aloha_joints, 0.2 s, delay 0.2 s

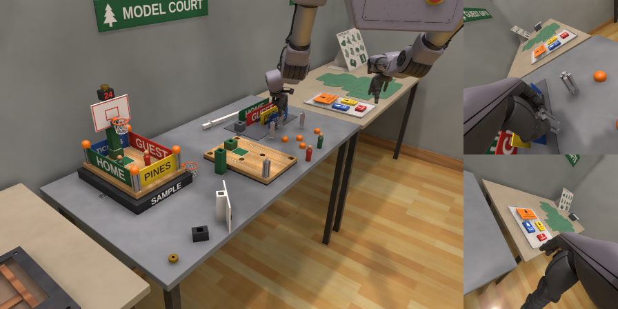R joints 25 -14 54 -20 -43 12, 618 -139 180, 0 0 -100, 100 0 0, 96, tips 15 -12 123, 26 105 124, 5 106 125, -16 106 122, -40 102 103. L joints 19 5 54 22 -39 -28, 553 287 93, 0 0 -100, -97 26 0, 16, tips 15 -30 124, 22 -62 125, 5 -61 125, -11 -40 61, -27 -38 55. Torso joints 718. Base. Camera -1058 277 753, 86 13 -49, 16 -99 1
[0.324, 0.085, 0.948, 0.387, -0.673, -0.490, 0.17, 0.015, -0.030, 0.124, 0.022, -0.062, 0.125, 0.005, -0.061, 0.125, -0.011, -0.040, 0.061, -0.027, -0.038, 0.055, 0.435, -0.240, 0.945, -0.344, -0.759, 0.203, 1.00, 0.015, -0.012, 0.123, 0.026, 0.105, 0.124, 0.005, 0.106, 0.125, -0.016, 0.106, 0.122, -0.040, 0.102, 0.103, 0.718, 0.000, 0.000, 0.000]

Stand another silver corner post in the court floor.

[0.046, 0.130, 1.397, 0.471, -0.827, -0.481, 0.02, 0.017, -0.049, 0.117, 0.021, -0.051, 0.122, 0.005, -0.052, 0.121, -0.011, -0.041, 0.057, -0.027, -0.039, 0.052, 0.434, -0.240, 0.946, -0.345, -0.759, 0.203, 1.00, 0.015, -0.012, 0.123, 0.026, 0.105, 0.124, 0.005, 0.106, 0.125, -0.016, 0.106, 0.122, -0.040, 0.102, 0.103, 0.718, 0.000, 0.000, 0.000]
